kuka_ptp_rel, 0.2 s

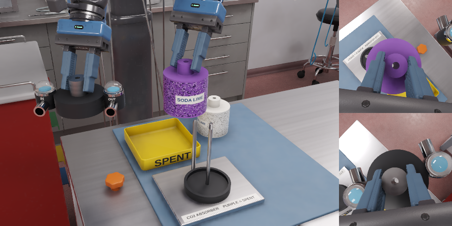R joints 8 14 116 -15 -102 -157, 559 -341 263, 41 -32 -86, -62 -78 0, 35. L joints -29 37 84 13 -91 159, 627 -140 299, 33 -43 -84, -80 -60 0, 33. Torso joints 815. Base. Camera 1210 -449 555, -79 37 -49, 42 91 0

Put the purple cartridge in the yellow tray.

R: PTP_REL {A1 -0.07, A2 0.02, A3 -0.03, A4 -0.06, A5 -0.01, A6 0.04}
R: GRIP(23.7)
L: PTP_REL {A1 -1.93, A2 -5.36, A3 5.53, A4 1.08, A5 -0.31, A6 -0.99}
L: GRIP(19.0)
